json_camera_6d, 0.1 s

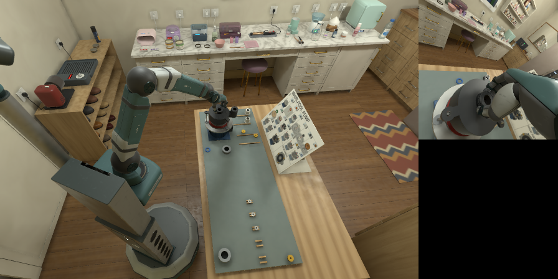R 57 -173 1198, 1 62 78, 71 -55 43, 33, tips 16 23 124, 22 70 125, 5 72 126. Base. Camera 1921, 0 -63 -78
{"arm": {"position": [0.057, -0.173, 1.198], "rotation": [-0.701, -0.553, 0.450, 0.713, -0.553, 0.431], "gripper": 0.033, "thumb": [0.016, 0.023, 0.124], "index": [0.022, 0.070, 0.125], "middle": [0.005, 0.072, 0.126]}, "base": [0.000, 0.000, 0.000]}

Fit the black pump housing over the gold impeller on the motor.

{"arm": {"position": [0.058, -0.172, 1.196], "rotation": [-0.700, -0.552, 0.453, 0.714, -0.553, 0.429], "gripper": 0.018, "thumb": [0.021, 0.060, 0.110], "index": [0.020, 0.045, 0.116], "middle": [0.005, 0.056, 0.120]}, "base": [0.000, 0.000, 0.000]}
